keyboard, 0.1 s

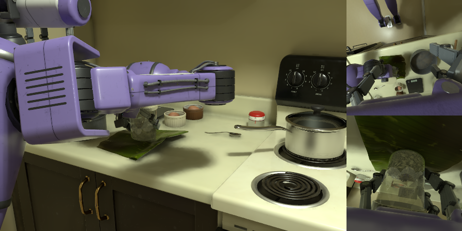R -109 384 1178, 36 71 61, -86 0 52, 94. L -359 110 1069, 0 100 0, -86 0 52, 128. Camera 452, -1 29 96, 100 2 0

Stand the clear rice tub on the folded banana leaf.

R> f6 x25
